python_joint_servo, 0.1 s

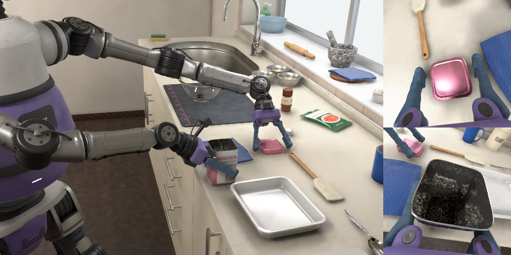R joints 60 -21 -77 43 -158 29 37, 607 275 903, 62 62 -49, 71 -71 0, 100. L joints 58 48 -53 33 -66 64 -79, 649 512 871, 51 -50 -70, -71 -71 0, 100. Torso joints 257. Camera 1086 -673 1501, -49 77 -42, 84 54 1
right.servo_j([1.051, -0.360, -1.350, 0.747, -2.756, 0.501, 0.654])
right.gripper.move(0.100)
left.servo_j([1.020, 0.841, -0.928, 0.583, -1.151, 1.125, -1.382])
left.gripper.move(0.100)
torso.move(0.257)

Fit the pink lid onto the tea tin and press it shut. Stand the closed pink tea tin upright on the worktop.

right.servo_j([1.051, -0.360, -1.350, 0.746, -2.755, 0.501, 0.653])
right.gripper.move(0.062)
left.servo_j([1.020, 0.840, -0.928, 0.582, -1.151, 1.125, -1.382])
left.gripper.move(0.060)
